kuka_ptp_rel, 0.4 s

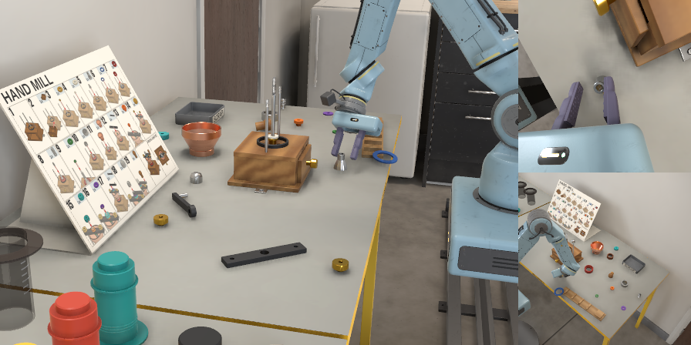R joints 22 35 -11 127 -105 -57 -144, 433 -93 799, 15 57 -81, 97 -26 0, 33. Torso joints 427. Base. Camera 230 1432 1312, 23 -91 -35, -97 -25 2

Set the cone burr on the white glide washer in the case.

PTP_REL {A1 0.03, A2 0.09, A3 0.02, A4 0.03, A5 0.12, A6 0.05, A7 -0.15}
GRIP(0.2)
